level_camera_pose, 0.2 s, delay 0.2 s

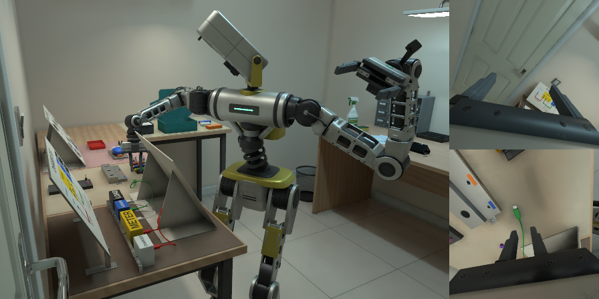R -380 512 1411, 5 98 -20, 97 0 25, 27. L 314 67 800, -80 10 -59, -58 -40 71, 110. Base. Camera 581, 0 28 96, 100 -2 0
R405628603505598480597500525027 L579517450420510441442460571110 B500500500

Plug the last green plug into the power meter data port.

R402638605506598480596500529026 L578517450
